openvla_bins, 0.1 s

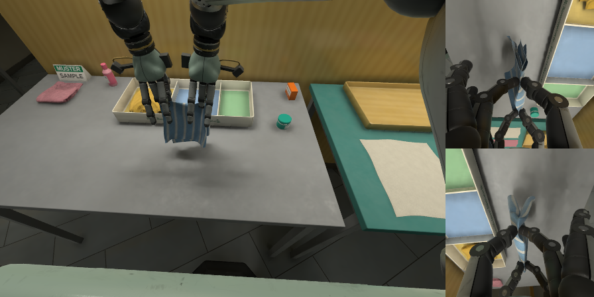R -60 -136 549, -14 62 77, -6 77 -64, 0, tips 0 -12 146, 23 86 142, 0 4 147, -23 78 145. L -163 -142 547, 14 59 79, 5 -80 59, 0, tips 0 9 145, 23 -78 145, 0 -8 146, -23 -78 146. Base. Head 3 52. Camera 558, 0 -61 -79

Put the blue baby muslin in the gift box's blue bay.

124 126 136 128 128 128 0 128 128 128 128 128 128 128 128 128 128 128 128 123 126 136 128 128 128 0 128 128 128 128 128 128 128 128 128 128 128 128 128 128 128 128 128
